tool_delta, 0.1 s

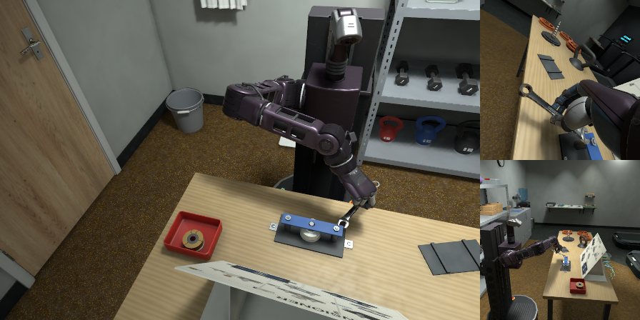R 268 692 510, 12 99 4, 63 -4 -78, 8, tips 12 29 104, 21 49 105, 6 50 105, -9 36 47, -18 35 42. Base. Camera 771, -5 71 70, 100 8 0

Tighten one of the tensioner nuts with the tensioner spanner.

R500500499500500500492t503519493i498491497m498491495r500500500l500500500 B500500500
